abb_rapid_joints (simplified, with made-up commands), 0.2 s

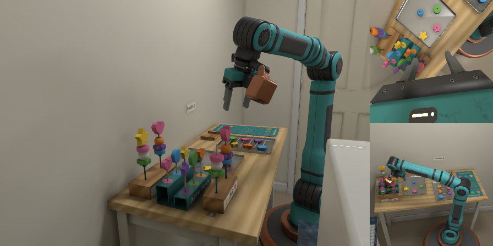R joints -56 -7 90 -18 102 -76, 397 373 270, 19 -24 -95, -78 -62 0, 67. Camera 355 1214 413, 24 -94 -23, -97 -24 -4
MoveAbsJ [-55.6,-6.6,89.9,-17.7,101.5,-75.5], v10, fine, tool0;
g_MoveTo 66.7;

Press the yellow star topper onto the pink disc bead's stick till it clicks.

MoveAbsJ [-44.5,-7.8,95.2,-3.8,93.8,-71.0], v300, fine, tool0;
